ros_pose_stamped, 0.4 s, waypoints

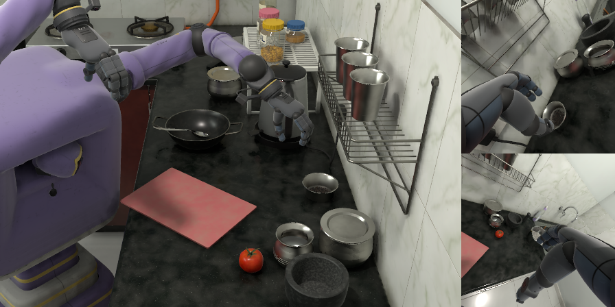R 411 45 428, 0 0 -100, 100 0 0, 83, tips 17 -11 104, 26 92 107, 7 92 107. L 543 492 170, 21 5 -98, -96 -16 -22, 50, tips 17 -8 106, 26 -73 106, 7 -73 106. Camera 1278 -499 896, -59 61 -53, 72 69 0
right_pose: {position: {x: 0.4114, y: 0.0455, z: 0.4279}, orientation: {x: -0.707, y: -0.707, z: 0.001, w: 0.000}}
right_gripper: {position: 0.0826}
right_thumb: {thumb_x: 0.0167, thumb_y: -0.0108, thumb_z: 0.1042}
right_index: {index_x: 0.0263, index_y: 0.0917, index_z: 0.1066}
right_middle: {middle_x: 0.0072, middle_y: 0.0917, middle_z: 0.1066}
left_pose: {position: {x: 0.5435, y: 0.4924, z: 0.1696}, orientation: {x: -0.759, y: 0.642, z: -0.066, w: 0.088}}
left_gripper: {position: 0.0497}
left_thumb: {thumb_x: 0.0168, thumb_y: -0.0077, thumb_z: 0.1057}
left_index: {index_x: 0.0263, index_y: -0.0730, index_z: 0.1065}
left_middle: {middle_x: 0.0072, middle_y: -0.0730, middle_z: 0.1065}

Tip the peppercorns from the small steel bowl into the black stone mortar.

right_pose: {position: {x: 0.4114, y: 0.0458, z: 0.4281}, orientation: {x: -0.707, y: -0.707, z: 0.000, w: 0.000}}
left_pose: {position: {x: 0.5477, y: 0.5166, z: 0.1135}, orientation: {x: -0.781, y: 0.602, z: -0.102, w: 0.133}}
left_gripper: {position: 0.0499}
left_thumb: {thumb_x: 0.0169, thumb_y: -0.0074, thumb_z: 0.1057}
left_index: {index_x: 0.0263, index_y: -0.0733, index_z: 0.1066}
left_middle: {middle_x: 0.0072, middle_y: -0.0733, middle_z: 0.1066}
